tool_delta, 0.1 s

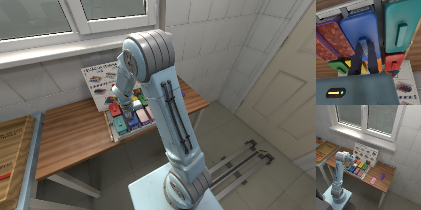R -164 560 447, 0 100 0, -89 0 -46, 13. Base. Camera 660, 0 72 69, 100 0 0

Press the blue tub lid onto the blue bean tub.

R500501513500498501487 B500500500
